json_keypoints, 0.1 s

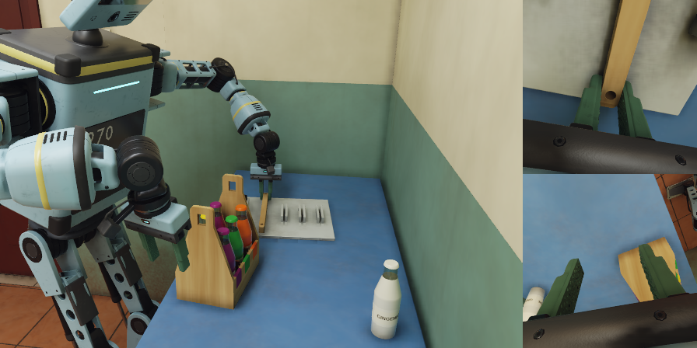R 462 -308 252, 2 25 -97, -100 10 0, 60. L 319 518 25, 0 0 -100, -94 -33 0, 18. Base. Camera 902 -921 697, -36 86 -35, 92 39 1
{"right": {"points": [459.5, -338.1, 368.5, 502.0, -312.0, 252.2, 422.1, -304.2, 252.4]}, "left": {"points": [319.1, 517.3, 144.9, 301.0, 511.5, 25.0, 336.6, 523.9, 24.9]}, "base": [0.0, 0.0, 0.000]}

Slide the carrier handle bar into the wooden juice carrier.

{"left": {"points": [319.1, 517.3, 146.9, 309.2, 514.3, 26.9, 328.4, 521.1, 26.9]}, "base": [0.0, -0.1, 0.000]}
